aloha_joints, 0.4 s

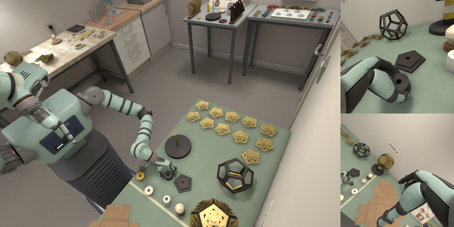R joints 152 51 -85 92 -108 113 -144, 405 -18 500, 0 0 -100, 100 0 0, 61, tips 13 -11 103, 13 89 104, 5 37 62. L joints 42 38 -39 106 45 -108 141, 566 182 18, 31 -28 -91, -67 -74 -1, 42, tips 13 -13 104, 18 -68 105, 4 -67 105. Torso joints 220. Base. Camera 942 -58 927, -50 47 -73, 79 59 -16
[0.740, 0.666, -0.681, 1.858, 0.777, -1.882, 2.456, 0.52, 0.013, -0.013, 0.104, 0.018, -0.068, 0.105, 0.004, -0.067, 0.105, 2.658, 0.891, -1.481, 1.600, -1.885, 1.976, -2.513, 0.75, 0.013, -0.011, 0.103, 0.013, 0.089, 0.104, 0.005, 0.037, 0.062, 0.220, 0.000, 0.000, 0.000]

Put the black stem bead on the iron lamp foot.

[0.740, 0.666, -0.681, 1.859, 0.777, -1.882, 2.456, 0.28, 0.013, -0.013, 0.104, 0.018, -0.060, 0.105, 0.004, -0.066, 0.105, 2.658, 0.891, -1.481, 1.600, -1.885, 1.976, -2.513, 0.75, 0.013, -0.010, 0.103, 0.014, 0.089, 0.104, 0.005, 0.037, 0.062, 0.220, 0.000, 0.000, 0.000]
